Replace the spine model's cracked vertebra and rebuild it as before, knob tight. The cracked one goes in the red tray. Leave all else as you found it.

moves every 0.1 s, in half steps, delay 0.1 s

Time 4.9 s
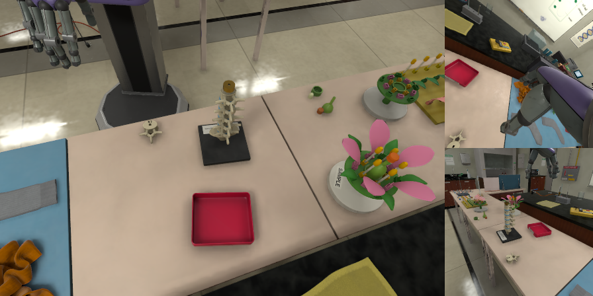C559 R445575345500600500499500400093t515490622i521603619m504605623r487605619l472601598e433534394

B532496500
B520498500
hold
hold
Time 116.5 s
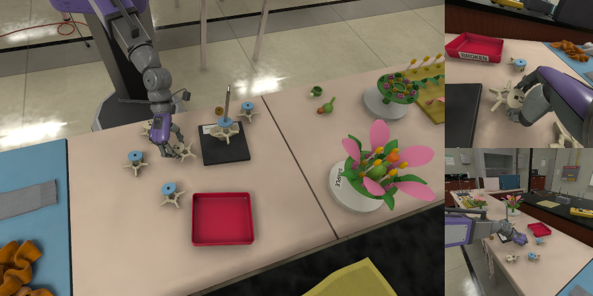C559 R475686357538591487467500406040t515516622i524571623m506571623r492529564l483531557e448632410

hold
hold
hold
Rt500514498i499492499m500492498r500500499
Rt500505499i500497499m500497499l501500500
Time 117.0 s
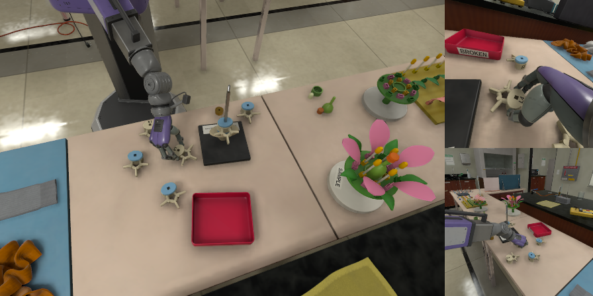C559 R475688357539591487467500405040t515516622i524571623m506571623r492529564l483531557e448634410

Rt500499500i500501500m500501500r499500500l499500500
Rr499500500l499500500
Rt500499500i500501500m500501500r500500499l500500501
Ri500501500m500501500r501500500l501500500
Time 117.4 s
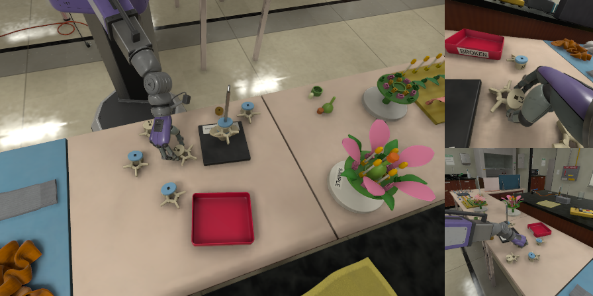C559 R475688357539591487467500405043t515514622i524572623m506572623r492529564l482531556e448634410

Rt500497500i500503500m500503500
Rt500494500i500508500m500508500r500500503l500500502
Rt500492500i500511500m500512500l500499506
Rt500493500i500512500m500512500r499501509l500501507
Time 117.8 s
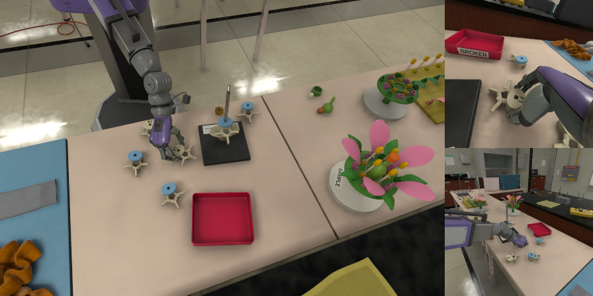C559 R475688357539591487467500405050t515511622i524576623m506576623r493529565l483531557e448634410

Rt500497500l500501510
Rr499501505
R499496502t500502500r500501503l500501506
R499482502t500502500r500501503
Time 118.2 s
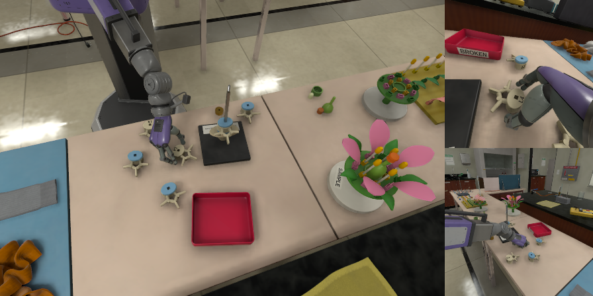C559 R475688357539591487467500405067t515505622i524588623m506587623r492530574l482531567e448634410

R499464502500504500500r500501503
R503442508500514500500l500501502
R509426515500526500500
R516420527500538500500
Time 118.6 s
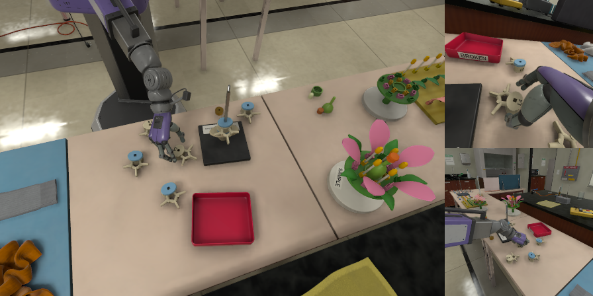C559 R475683358538591486464500407066t515507622i524588623m506587623r492531578l482532569e449629411

R521424536500542500500
R530432546498544499500
R538440552500544500500
R546450554500546500500
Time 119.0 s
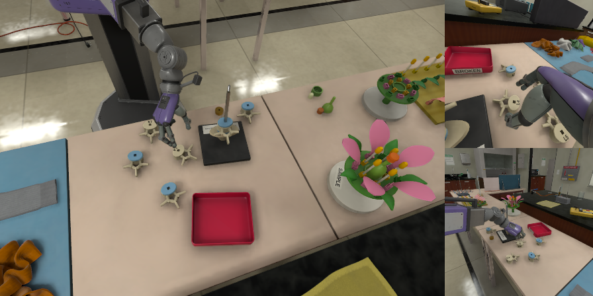C559 R479669364533591477442500419066t515507622i524588623m506587623r492531578l482532570e459617417

R552456554500546500500
R559462553500546500500
R565468549500544500500
R574474540502544501500
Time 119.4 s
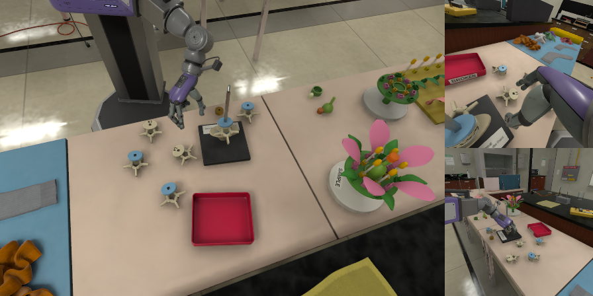C559 R488660373525591467420500440066t515507622i524588623m506587623r492531578l482532570e476611424

R580482532502544501500
R585492516502546501500
R584504503500544500500
R570518481500534500500
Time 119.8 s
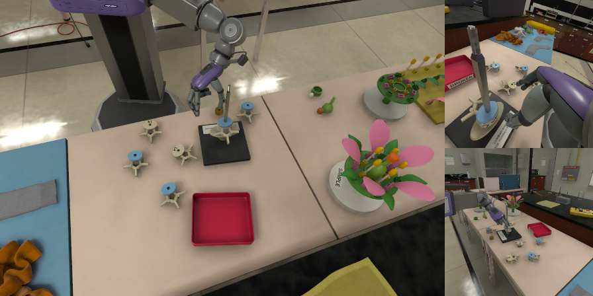C559 R502656380514591462406500465066t515507622i524588623m506587623r492531578l482532570e499608425

R552526467500524500500
R530528463
R513522471
R501512483501500498500
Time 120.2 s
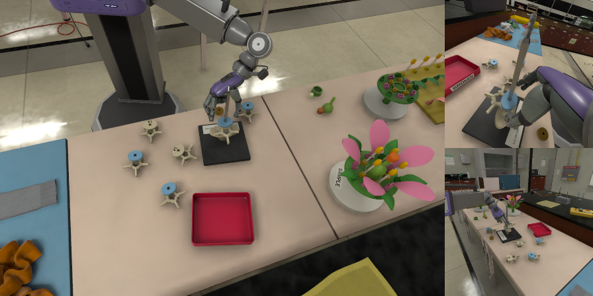C559 R513660375506591460402499483066t515507622i524588623m506587623r492531578l482532570e515612416

hold
R498498499
hold
hold
hold
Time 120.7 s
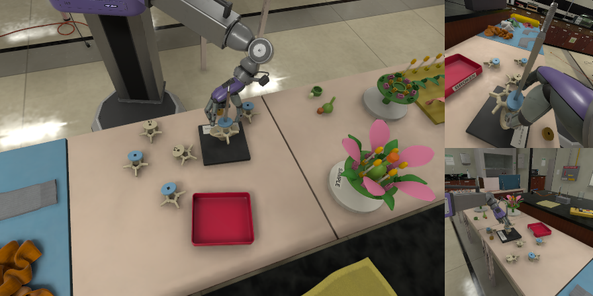C559 R514662373507591460402500483066t515507622i524588623m506587623r492531578l482532570e515613414

Rt500502500i500501500m500499500
Rt500505500i500498500m500495500
Rt500509500i500494500m500492500
Rt500511500i500491500m501489499
Ri500490500m501489500
Rt500506500i500490500m500489500
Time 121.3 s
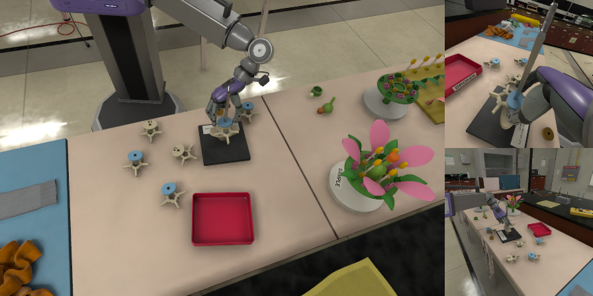C559 R514662373507591460402500483049t515516622i524581623m506578623r492531578l482532570e515613414

Rt500493500i500490500m500495500
Rt500498499i500501500m500498499
Rt501505498i500502499m500497498r500499497l501499498
Rt501511498i499499499m500495498r500499496l502499496
